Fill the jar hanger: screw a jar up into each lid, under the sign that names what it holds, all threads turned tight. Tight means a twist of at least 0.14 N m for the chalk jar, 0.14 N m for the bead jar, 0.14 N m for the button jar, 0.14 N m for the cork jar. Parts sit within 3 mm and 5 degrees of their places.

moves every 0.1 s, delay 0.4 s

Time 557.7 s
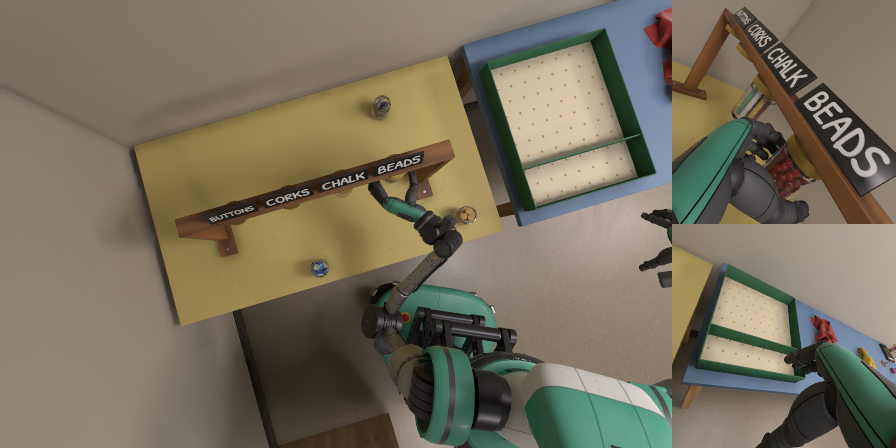C586 R672724256500600500514500599096t515488623i521606624m504606625r487607622l472604602e727721189 L533740300495519598600500506067t516494625i521412626m504412625r488411621l473412609e530784200

L495498501501530500500e454465473
L495498502501526500500t500498500i500501500m500503500r500503500l500505501e457460480
L496498502501519499500t500493500i500507500m500508500r500509500l500507500
L497498501500512499500t500489500i500510500m500510500r500505500
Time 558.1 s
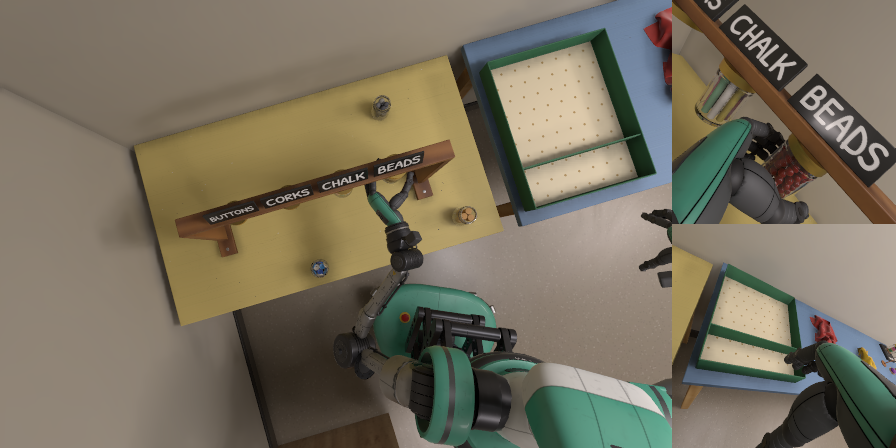C586 R672724256500600500514500599096t515488623i521606624m504606625r487607622l472604602e727721189 L534740300541518589591500458068t515495625i521412626m504412625r488412621l473410608e510779183

Li500509500m500505500r500505500
L499499500500500500500t499497500i500499500m500499500r500499500l499502500
L500499499500497500500t500501500i500501500m500501500r500500501l500504500
L501500499500496501500t500492499i500505499m500504499r500501500l500504500
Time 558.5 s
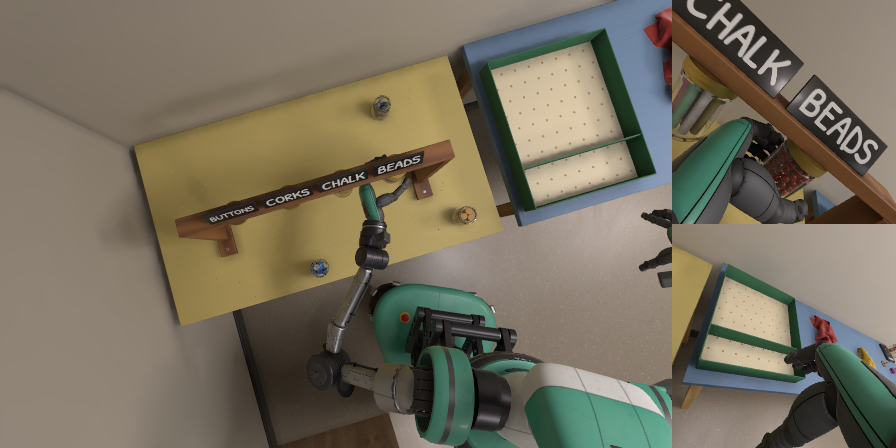C586 R672724256500600500514500599096t515488623i521606624m504606625r487607622l472604602e727721189 L534740300569517571572500430059t516491625i521416626m504417625r488417621l473417610e493764174

L501501499500493501500t501482497i499511499m500507499
L501501499500487500500t501477495i499514498m500509498r500503499
L502502498499480500500t501481496i499512498m500507498r500503500
L503502498499474500500t500483497m500508499l500503500e542536519
